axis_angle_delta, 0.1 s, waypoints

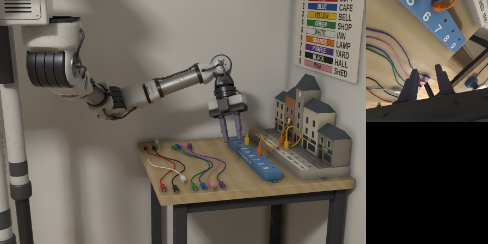R 734 184 105, 6 -46 -89, 81 -50 31, 32. Base. Camera 318 -1146 517, 19 95 -25, 98 -19 0

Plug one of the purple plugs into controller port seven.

position: -3.1 -5.5 -2.0; rotation: -0.60 0.58 0.55 20.4
base: 0.0 0.0 0.0
